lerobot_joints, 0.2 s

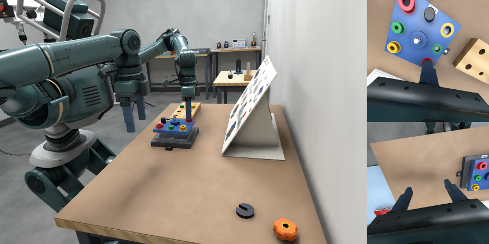R joints 122 52 -99 119 -65 95 -119, 358 -193 165, -1 0 -100, -10 99 0, 81. L joints 116 28 -112 102 -67 76 -98, 432 84 82, -2 -4 -100, -26 96 -3, 0. Torso joints 278. Base. Camera 658 -742 395, -27 89 -37, 96 26 -7
{"right_j1.pos": 121.6, "right_j2.pos": 51.9, "right_j3.pos": -98.8, "right_j4.pos": 119.5, "right_j5.pos": -64.8, "right_j6.pos": 94.9, "right_j7.pos": -118.8, "right_grip.pos": 74, "left_j1.pos": 115.7, "left_j2.pos": 27.5, "left_j3.pos": -111.9, "left_j4.pos": 101.7, "left_j5.pos": -67.0, "left_j6.pos": 75.7, "left_j7.pos": -98.0, "left_grip.pos": 0, "t1.pos": 277.9, "forward.pos": 0.0, "left.pos": 0.0, "turn_left.pos": 0.0}

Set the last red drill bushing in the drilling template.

{"right_j1.pos": 121.6, "right_j2.pos": 51.7, "right_j3.pos": -98.8, "right_j4.pos": 119.1, "right_j5.pos": -64.7, "right_j6.pos": 95.1, "right_j7.pos": -119.0, "right_grip.pos": 74, "left_j1.pos": 115.1, "left_j2.pos": 27.5, "left_j3.pos": -112.3, "left_j4.pos": 101.7, "left_j5.pos": -67.3, "left_j6.pos": 75.4, "left_j7.pos": -98.1, "left_grip.pos": 0, "t1.pos": 276.7, "forward.pos": 0.0, "left.pos": -0.1, "turn_left.pos": 0.0}
